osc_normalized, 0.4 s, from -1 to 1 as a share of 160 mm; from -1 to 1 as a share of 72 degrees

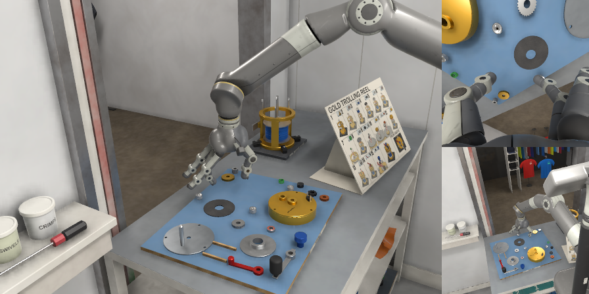R 741 190 903, 8 -6 -99, 64 77 0, 78, tips 0 -52 176, 30 123 158, 0 49 178, -30 123 158. Base. Camera 105 1147 1522, 52 -75 -41, -83 -55 -4

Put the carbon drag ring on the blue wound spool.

[0.022, 0.281, -0.156, 0.003, -0.001, -0.002, -0.02, 0.000, 0.000, 0.000, 0.000, 0.000, 0.000, 0.000, 0.000, 0.000, 0.000, 0.000, 0.000, 0.000, 0.000, 0.000]
